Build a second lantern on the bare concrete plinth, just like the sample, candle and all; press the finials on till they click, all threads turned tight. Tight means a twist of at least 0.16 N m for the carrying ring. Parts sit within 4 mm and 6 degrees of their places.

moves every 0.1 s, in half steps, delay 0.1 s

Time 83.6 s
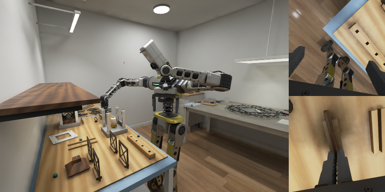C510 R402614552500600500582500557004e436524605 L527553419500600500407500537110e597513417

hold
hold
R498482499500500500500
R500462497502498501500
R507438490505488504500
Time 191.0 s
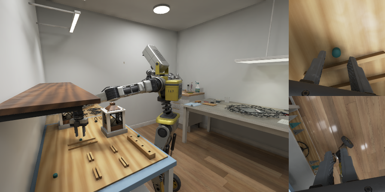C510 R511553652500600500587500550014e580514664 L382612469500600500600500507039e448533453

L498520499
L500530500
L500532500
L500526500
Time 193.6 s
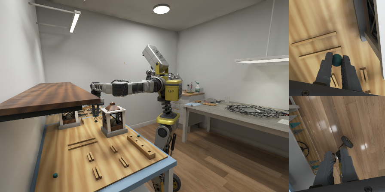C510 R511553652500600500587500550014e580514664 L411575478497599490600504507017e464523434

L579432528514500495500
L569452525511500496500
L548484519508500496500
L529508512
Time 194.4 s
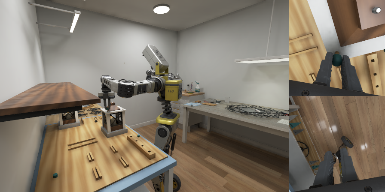C510 R511553652500600500587500550014e580514664 L430566484500600500600500507017e473523428

hold
hold
L498508499
L498518499
L498520499
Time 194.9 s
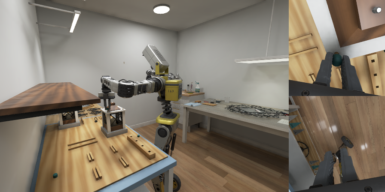C510 R511553652500600500587500550014e580514664 L430567484500600500600500507017e474523428

L500518500
L500512500
L500504500
hold
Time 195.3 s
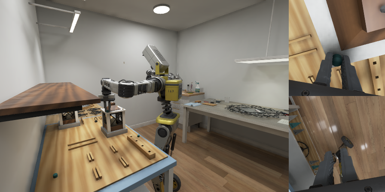C510 R511553652500600500587500550014e580514664 L430571484500600500600500507017e474523428

hold
L500502500500500500513
hold
hold
hold
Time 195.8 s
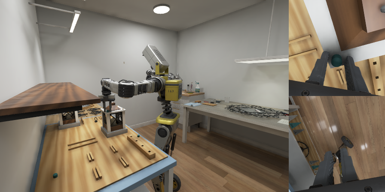C510 R511553652500600500587500550014e580514664 L430571484500600500600500507030e474523428

L500492500
L500482500
L500476500
L500478500
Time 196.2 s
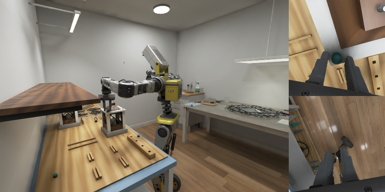C510 R511553652500600500587500550014e580514664 L430569484500600500600500507030e474523428

L500486500
L500494500
hold
hold
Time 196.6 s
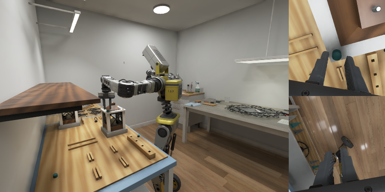C510 R511553652500600500587500550014e580514664 L430566484500600500600500507030e474523428

L500500500500500500470
hold
hold
hold
L500504500
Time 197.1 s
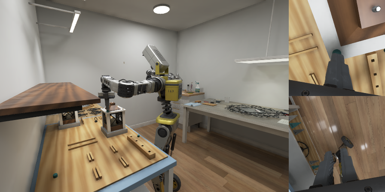C510 R511553652500600500587500550014e580514664 L430566484500600500600500507000e474523428

L500510500
L500516500
L500516500
L501518498
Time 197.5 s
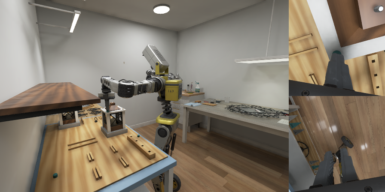C510 R511553652500600500587500550014e580514664 L429567484499600500600501507000e474523428

L500524497
L500524497
hold
L500524497
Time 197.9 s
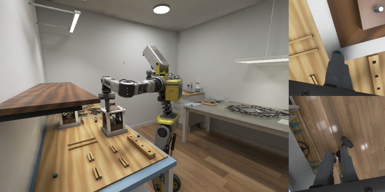C510 R511553652500600500587500550014e580514664 L429568485498600501600502507000e474523428

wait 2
L501510498
L503496492498502496510
L509484469497508500507
L516476442495516506510
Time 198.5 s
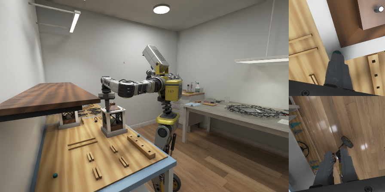C510 R511553652500600500587500550014e580514664 L430567484500600500600500507000e474523428

Re502500501 L525482414493524510500e575520467
L529494396492530511507
L528504393489530512500
L524510395487530510506
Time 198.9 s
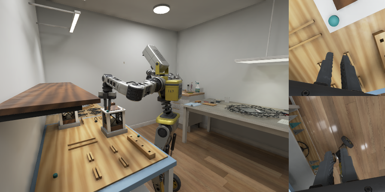C510 R511553652500600500587500550014e580514664 L434564467493600496599507490015e490527421

L513520400488528509500e588522489
L503534404487526508504e574516496
L487552412487526508500e553510500
L472564418488524506504e533504500
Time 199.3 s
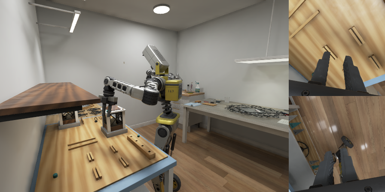C510 R511553652500600500587500550014e580514664 L438569444484598490594512468025e509531419

L458570420488524506500e510502500
L450568420487524508500e494502501
L445562420486524509500
L441554422486526509504
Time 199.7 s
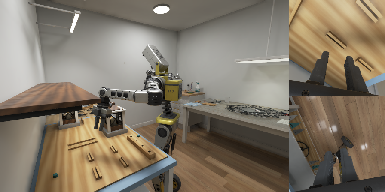C510 R511553652500600500587500550014e580514664 L429583426477596484586512450029e512532419

L436550422484526508500
L432548421482526507500e450500503
L430548420482526507500e441502505
L430546420482526507504e436498509
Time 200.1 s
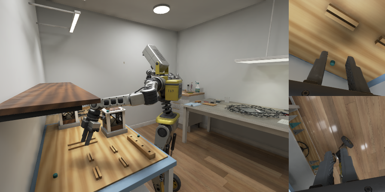C510 R511553652500600500587500550014e580514664 L416595409469593479574509433033e504531419

L432546424482524507500e425494513
L438544430484522505500e417484520
L448538443486518505500e416480524
L459532459492512504500e421482531
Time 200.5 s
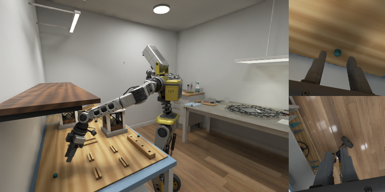C510 R511553652500600500587500550014e580514664 L403606392462589474560502420037e488529422

L473526477
L482518491498500503500
L491510498
hold
